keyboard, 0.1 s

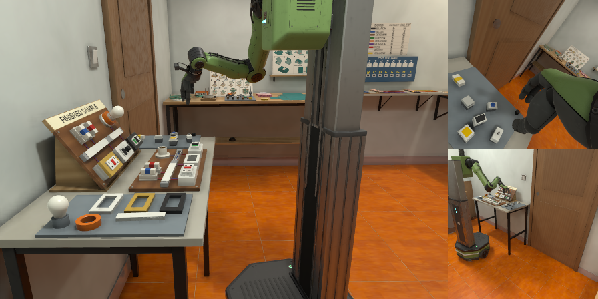R -171 196 1444, -9 99 8, -30 -11 95, 42, tips 15 19 124, 23 75 125, 7 76 125, -10 40 66. Base. Camera 1200, 0 28 96, 100 1 0

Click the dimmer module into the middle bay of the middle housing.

> f10
